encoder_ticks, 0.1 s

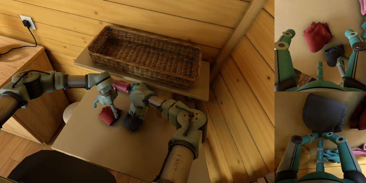R joints 82 18 -111 77 98 -72 35, 584 -100 62, 16 0 -99, 63 77 11, 13, tips 0 -16 146, 12 7 146, -13 7 146. L joints 74 18 -88 84 -143 100 27, 557 65 111, 12 1 -99, 98 -14 12, 140, tips 0 78 147, 68 -39 147, -68 -39 147. Torso joints 393. Base. Camera 118 -174 874, 60 13 -79, 29 -95 7
2976,2258,788,2923,3158,1233,2442,13,0,-16,146,12,7,146,-13,7,146,2885,2258,1051,3001,425,3181,2360,140,0,78,147,68,-39,147,-68,-39,147,393,0,0,2048

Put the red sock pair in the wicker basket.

2999,2266,789,2950,3175,1215,2458,40,0,-28,147,24,14,147,-24,14,147,2885,2258,1051,3001,425,3181,2360,140,0,78,147,68,-39,147,-68,-39,147,393,0,0,2048
